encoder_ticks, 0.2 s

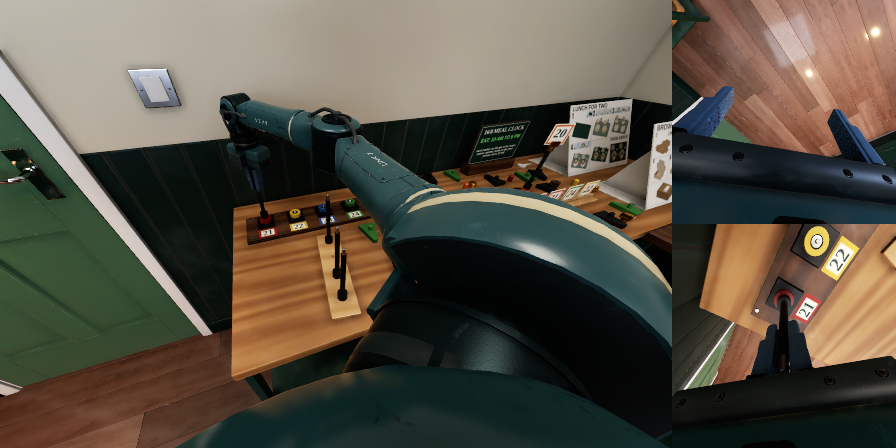R joints 93 34 -91 35 -89 92 84, 620 -395 157, 1 0 -100, -99 -12 -1, 11. L joints -30 79 55 122 95 -115 32, 291 439 220, 0 0 -100, -12 99 0, 110. Torso joints 365. Base. Head -53 40. Camera 80 -68 503, 46 -61 -64, -80 -60 0
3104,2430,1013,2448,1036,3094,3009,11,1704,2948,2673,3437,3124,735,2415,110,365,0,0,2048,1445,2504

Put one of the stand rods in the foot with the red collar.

3101,2424,1015,2431,1037,3094,3325,0,1704,2949,2673,3437,3125,735,2416,110,365,0,0,2048,1446,2504
